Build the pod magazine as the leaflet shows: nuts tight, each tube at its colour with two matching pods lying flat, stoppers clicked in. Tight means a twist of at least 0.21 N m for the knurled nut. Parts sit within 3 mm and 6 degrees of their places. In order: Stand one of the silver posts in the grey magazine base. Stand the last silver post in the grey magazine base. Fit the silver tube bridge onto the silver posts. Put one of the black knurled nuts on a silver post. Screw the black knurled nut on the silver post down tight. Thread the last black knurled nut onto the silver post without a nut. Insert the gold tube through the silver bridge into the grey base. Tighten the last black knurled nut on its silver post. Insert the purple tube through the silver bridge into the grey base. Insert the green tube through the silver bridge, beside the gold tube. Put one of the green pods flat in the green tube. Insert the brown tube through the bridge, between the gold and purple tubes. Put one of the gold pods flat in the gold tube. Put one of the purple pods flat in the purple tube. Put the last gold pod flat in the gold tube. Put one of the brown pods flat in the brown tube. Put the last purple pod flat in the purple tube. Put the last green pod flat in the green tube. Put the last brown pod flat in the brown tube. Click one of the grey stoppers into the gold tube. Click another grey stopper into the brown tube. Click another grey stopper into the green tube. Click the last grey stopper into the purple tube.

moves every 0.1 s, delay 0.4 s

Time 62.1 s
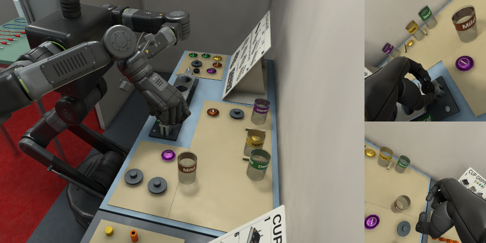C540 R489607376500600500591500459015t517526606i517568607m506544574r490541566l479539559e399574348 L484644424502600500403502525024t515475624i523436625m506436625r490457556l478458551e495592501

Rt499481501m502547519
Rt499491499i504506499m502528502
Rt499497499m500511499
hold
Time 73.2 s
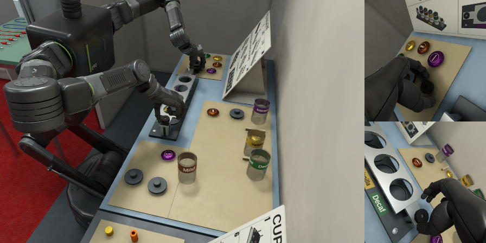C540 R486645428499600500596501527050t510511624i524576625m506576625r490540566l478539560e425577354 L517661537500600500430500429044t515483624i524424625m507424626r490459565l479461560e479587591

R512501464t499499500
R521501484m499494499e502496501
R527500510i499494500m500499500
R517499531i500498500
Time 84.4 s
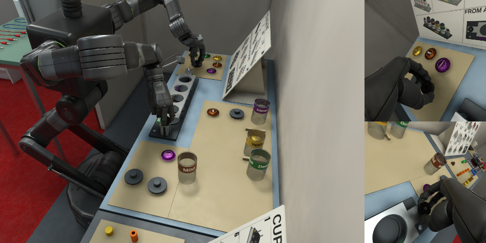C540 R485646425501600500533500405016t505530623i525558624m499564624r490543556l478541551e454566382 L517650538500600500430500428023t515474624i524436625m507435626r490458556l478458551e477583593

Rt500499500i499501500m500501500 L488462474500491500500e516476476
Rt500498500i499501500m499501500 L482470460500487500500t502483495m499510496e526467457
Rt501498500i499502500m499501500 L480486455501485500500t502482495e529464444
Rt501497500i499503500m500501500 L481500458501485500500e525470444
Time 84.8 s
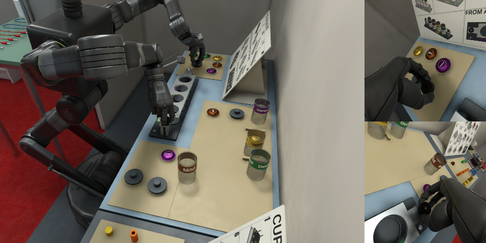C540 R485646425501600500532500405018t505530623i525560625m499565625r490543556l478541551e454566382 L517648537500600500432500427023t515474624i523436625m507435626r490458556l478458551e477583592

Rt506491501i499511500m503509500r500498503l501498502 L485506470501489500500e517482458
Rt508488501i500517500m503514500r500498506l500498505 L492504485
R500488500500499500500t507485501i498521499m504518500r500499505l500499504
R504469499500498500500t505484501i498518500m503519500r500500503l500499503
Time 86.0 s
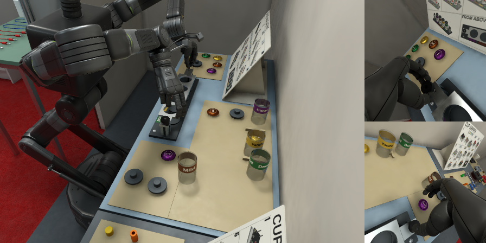C540 R494629420500600500545500411071t515504625i523589625m506591625r490541563l479539557e447560377 L508640516500600501451501413022t516473624i523436625m506435626r490458556l478458551e490567567

R547500485500481499500e504509499
R547499486500482499500e506511500
R547500487500482499500e508512502
R546499489501482499500
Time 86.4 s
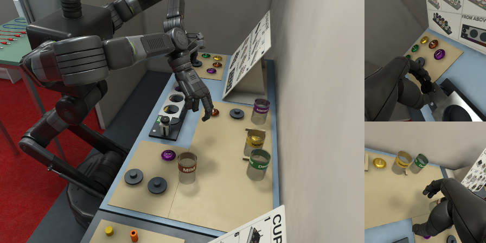C540 R513628413499600500566500425070t515504624i523589625m506589625r490541565l479539560e445563374 L508640516500600501451501413022t516473624i523436625m506435626r490458556l478458551e490567567

R543501490501483499500
R540500490500484498500
R538503490500485498500
R537504491500485499500
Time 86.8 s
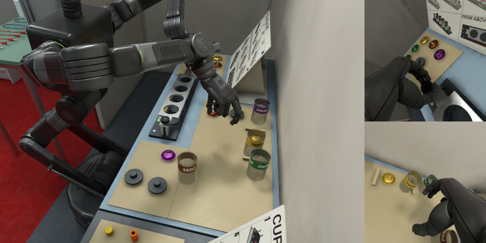C540 R532628407499600500582501443070t515504624i523589625m506589625r490541566l479539560e448567374 L508640516500600501451501413022t516473624i523436625m506435626r490458556l478458551e490567567

R533510493500487499500
R528518495500489499500
R518520497501493499500
R508511499
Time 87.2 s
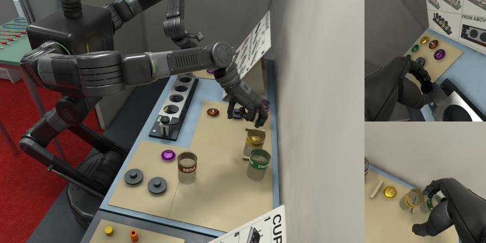C540 R548629402500600500593500463070t515504624i523589625m506589625r490541566l479539560e453573377 L508640516500600501451501413022t516473624i523436625m506435626r490458556l478458551e490567567

R501502500500499499500
hold
hold
hold
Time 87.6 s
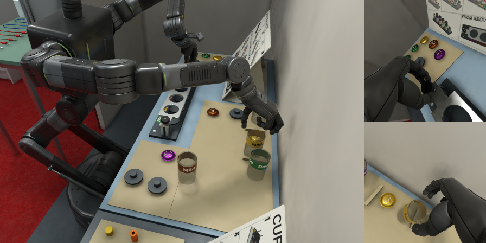C540 R559636400499600500597501475070t515504624i523589625m506589625r490541566l479539560e459581382 L508640517500600501451501413022t516473624i523436625m506435626r490458556l478458551e490567567

hold
R498510499 L499500500499500500500
R497520499 L498501500
R497522499 L498502500499500500500
R499515500 L499502500
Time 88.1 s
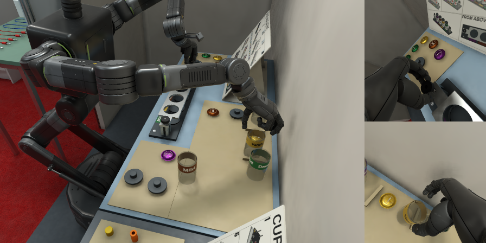C540 R559636400500600500597500476070t515504624i523589625m506589625r490541566l479539560e459581382 L508640517500600501451501413022t516473624i523436625m506435626r490458556l478458551e490567567

R499508499 L499503500
L499503500t499483495
L499504500
L499506500
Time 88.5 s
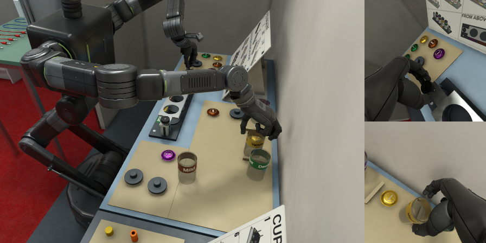C540 R558642400500600500597500476070t515504624i523589625m506589625r490541566l479539560e459584381 L507641516500600500451500413022t516473624i523436625m506435626r490458556l478458551e490567568

L499507500
L499505500
L499502500
L499500500
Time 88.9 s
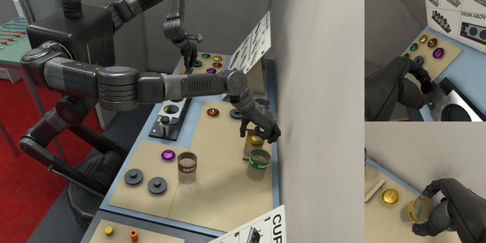C540 R558644400500600500597500476070t515504624i523589625m506589625r490541566l479539560e459585381 L507642516500600499451500413022t515473624i523436625m506435626r490458556l478458551e490568567

hold
hold
Rt500504500i500494500m500495500 Lt501491498i500503499m500505498
Lt501500500i500500501m500501500
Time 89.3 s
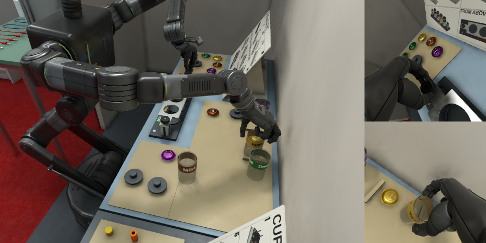C540 R558644400500600500597500476070t515504624i523589625m506589625r490541566l479539560e459585381 L507645516500600500451500413022t514474624i523437625m506435626r490458556l478458551e491570567

Rt500504500m500495500 Lt500501500i500499500m500499500
Rt500504500i500495500m500495500 Lt500501500i500498500m500498500
Rt500504500i500495500m500495500 Lt500502500i500498499m500498500
Rt500504500i500495500m500495500 Lt500503500i500497500m500497500
Rt500504500i500495500m500495500 Lt500508500i500491500m500491500r500501502l500501501
Rt500499500i501500500m500495500 L501499501i500491501r500502506l501502505
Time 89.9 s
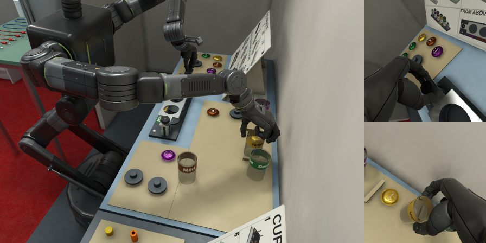C540 R558644400500600500597500476062t515508624i523584625m506585625r490541566l479539560e460585381 L507645517500600500451500413025t514475624i524436626m506434626r490458556l478458551e491570567

Rt501500500m500500501 L511498504t501504500i500493500l500501504
R499498500t501518498i499493499m500494498r500500499l500500499 L518497508i500497500l500501503
R499494500t502536492i498483497m500486495r500500497l501500497 L502497514r500500502l500500502
R499488501t503546485i498477495m499479492 L479498515i500499500r500500502e492498513
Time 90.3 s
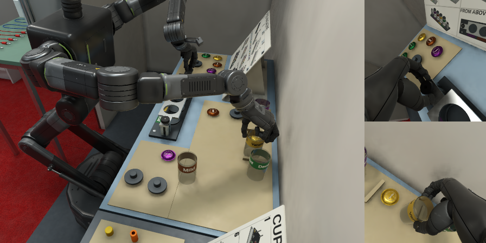C540 R558644400500600500597500476053t515511625i523579625m506579625r490541566l479539560e460585381 L507645516500600500451500413033t514479624i524431625m506430626r490458557l478459551e491570567

R498475501t504544486m499479493r500500497 L464498502501500500500r500500502l500500502e499494497
R498466501t504545485i497474494m499476492r500500497l501501497 L464499486t493492499r500500502
R498474500t504544485 L488499477r500500502l500500502
Rr500500497 L515500478t499499500r500500502
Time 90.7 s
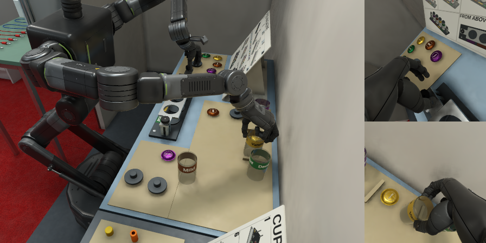C540 R558644400500600500597500476050t515513624i524578625m506578625r490541565l479539559e459585381 L512644519500600499451499413046t518486625i524424625m506424626r490460562l478460556e489570570

R500500499i498475494r500501497l500500498 L531499480l501500501
L532499483i501505500l501501501
Rt504545484r500501497l500500498 L523499504m501504499
L510499528m501504499e488500529
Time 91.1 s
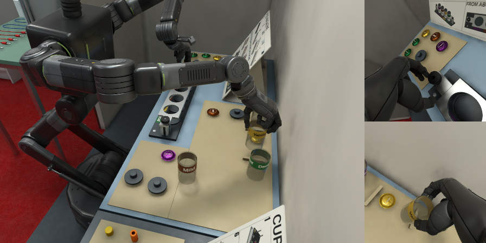C540 R558633400500600500597500476048t515514624i524577625m505577625r490541561l479540555e459580382 L501644516501600500451500413043t515482624i523423625m506424626r490460565l478460558e491568565

L489498536m500501500
Rr500501499l500501499 L472498526
L463499503i500499500
L465500485t491493499
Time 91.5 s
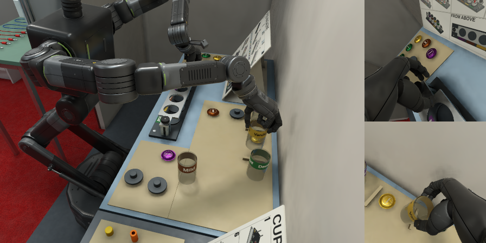C540 R559634400500600500597500476048t515514624i525577625m505577625r490541558l479540553e459580382 L512645511500600501452500413044t514482624i524424626m506423626r490460566l479461560e493570562

L489499476
L515499477t500499500
L530499480
L532499484i501506500e506501486
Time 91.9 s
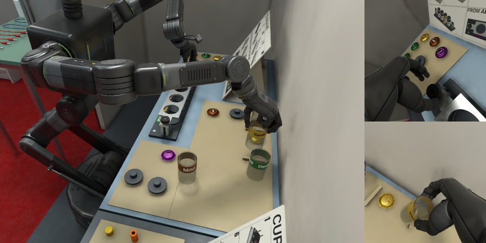C540 R558633400500600500597500476048t515514624i525577625m505577625r490542556l478541551e459581381 L505644521500600500452500413047t517486625i524424626m506424626r490460566l479461560e489569571

L524499504m501504499e498500505
L510500527i500501500m501504499e489500527
L489499535
L473499525
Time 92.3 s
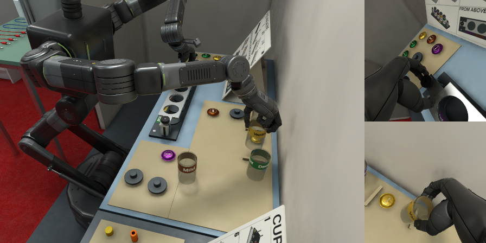C540 R558634400500600500597500476048t515514624i525577625m505577625r490542556l478541551e459581382 L506644513500600501452501412047t514483624i524421626m505420626r490460566l479461560e492569562

L464499503m500499500
L465499485t492493499
L489499476
L515500478
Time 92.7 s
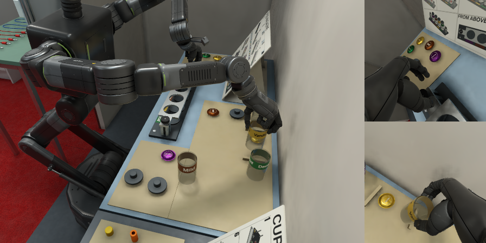C540 R558634400500600500597500476048t515514624i525577625m505577625r490542556l478541551e459580382 L512644519500600500451500413044t517484625i524424626m506424625r490460566l479461560e490569569

L531499480
L532499483t501501500e505498484
L523499504m500504499
L511499527m500505500
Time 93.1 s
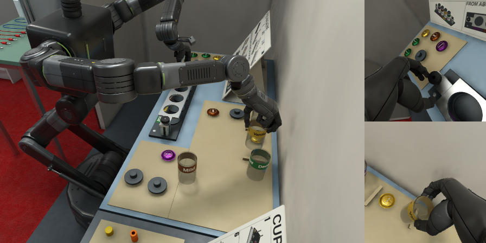C540 R558633400500600500597500476048t515514624i525577625m505577625r490542556l478541551e459580382 L501644516500600500451500413044t515482624i524424626m507423625r490460566l479461560e491569566

L490498536m500501500
L472499526
L463500503t498499500
L465500485t491493500
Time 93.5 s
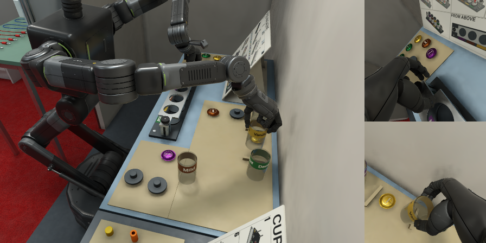C540 R558634400500600500597500476048t515514624i525577625m505577625r490542556l478541551e459581382 L512645512500600500451500413044t515483624i524424626m506423625r490460566l479461560e493569561

L489499475t496495500
L515499477t499498500e510498476
L530499480e507497481
L532499484t501500500
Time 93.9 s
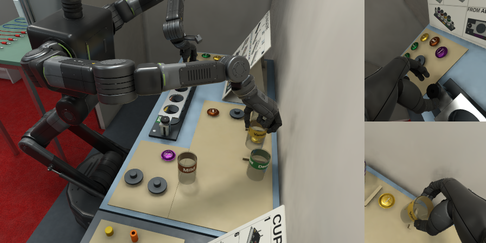C540 R558634400500600500597500476048t515514624i525577625m505577625r490542556l478541551e459581381 L505645521500600500452500413048t518487624i524424626m506424625r490460566l479461560e489570571

L523500504
L511499527m500504499
L490499535m500501500
L472499525
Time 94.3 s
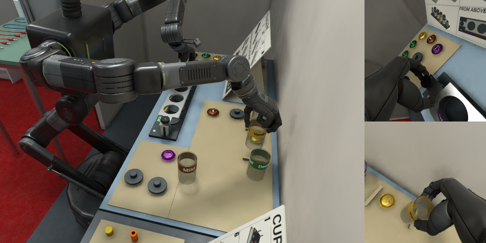C540 R558633400500600500597500476048t515514624i525577625m505577625r490542556l478541551e459580382 L507644513500600501452500412046t514482624i524422626m506420626r490460566l479461560e492569562

L463499502t497499500
L466500485e508494480
L489499476t496496500
L515499478t499499500
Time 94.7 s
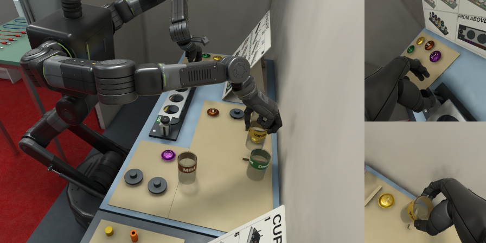C540 R558634400500600500597500476048t515514624i525577625m505577625r490542556l478541551e459580382 L512645519500600500452500413044t518484625i524424626m506424625r490460566l479461560e490570569

L530499480
L532499483
L524499504
L511499527m501505499
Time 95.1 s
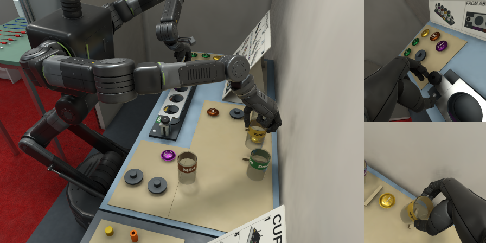C540 R558633400500600500597500476048t515514624i525577625m505577625r490542556l478541551e459580382 L501645516501600500451500413044t515483625i524423626m506424625r490460566l479461560e491568565

L489499535m500501500e485501534
L472499526e487497524
L464499502
L465500485t492493499
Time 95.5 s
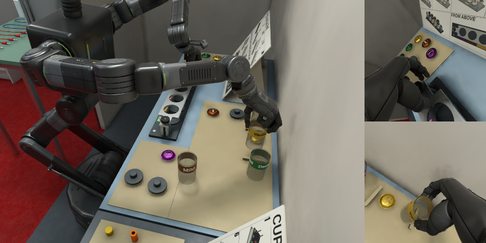C540 R559634400500600500597500476048t515514624i525577625m505577625r490542556l478541551e459580382 L512645512500600501451500413044t514483625i524424626m506423625r490460566l479461560e493570562

L490499476
L515500478t500499500
Rt503545485i496475494m501477493r500501499l500501499 L530499480
L531499483
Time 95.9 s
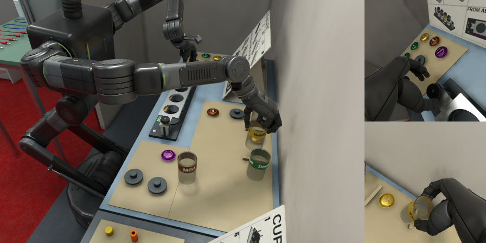C540 R558634400500600500597500476048t515514624i525577625m505577625r490542556l478541551e459581381 L505645521500600500452500413047t517486625i524424626m506424625r490460566l479461560e489569571

L524499504
L511499527e489501528
L490499535e485500534
L472499525e488498524
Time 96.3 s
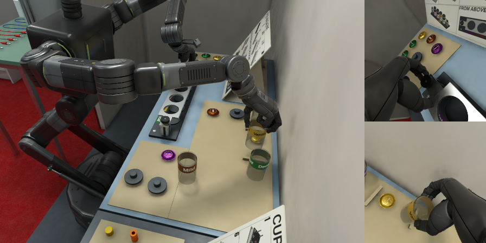C540 R558634400500600500597500476048t515514624i524577625m506577625r490542556l478541551e459581382 L506645513500600501452501412046t515483624i524422626m505420626r490460566l479461560e492569562

L463500503
L465500485t491493499
L490499476
L515499477t499499500
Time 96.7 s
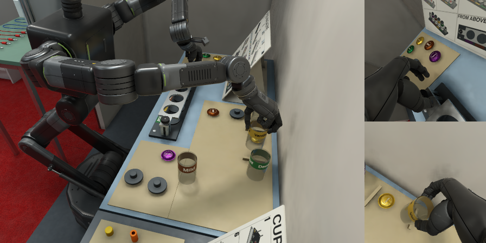C540 R558634400500600500597500476049t513514624i524577625m507578625r490543555l478542550e459580381 L512645519500600500451500413045t517484625i524424626m506424626r490460566l479461560e490570569

L531499480t501500500
L530499483
Rt506545485 L512499500m501504499
L492499518m501505499
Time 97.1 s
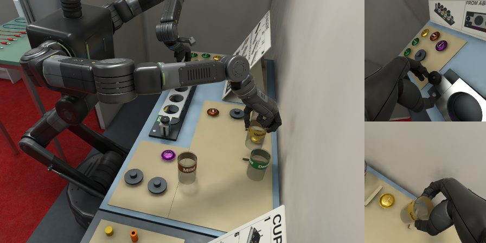C540 R558633400500600500597500476049t513514624i524577625m507578625r490543555l478542550e459580382 L501645516500600500451500413044t514482624i524423626m506424626r490460566l479461560e491569565

L486499521m500501500e491497520
Le496498508
Lm500499500
hold
